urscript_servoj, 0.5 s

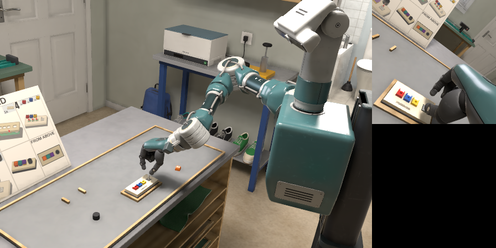R joints 90 48 -114 131 24 -83 113, 489 -112 77, 22 2 -98, 95 -24 21, 7, tips 15 31 124, 16 62 125, 7 44 72, -10 40 64, -22 39 58. Torso joints 659. Base. Camera 90 878 762, 25 -87 -43, -95 -31 8
servoj([1.5662, 0.8320, -1.9936, 2.2899, 0.4159, -1.4439, 1.9655])
rq_move(237)
set_thumb([0.015, 0.031, 0.124])
set_index([0.016, 0.062, 0.125])
set_middle([0.007, 0.044, 0.072])
set_ring([-0.010, 0.040, 0.064])
set_little([-0.022, 0.039, 0.058])
set_torso([0.659])
set_base([0.000, 0.000, 0.0000])

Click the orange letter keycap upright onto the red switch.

servoj([1.6742, 1.3216, -2.1008, 2.3908, 0.4424, -1.0507, 1.4569])
rq_move(170)
set_thumb([0.015, 0.014, 0.124])
set_index([0.015, 0.080, 0.125])
set_middle([0.007, 0.044, 0.073])
set_ring([-0.010, 0.040, 0.065])
set_little([-0.021, 0.039, 0.059])
set_base([0.000, 0.000, -0.0002])
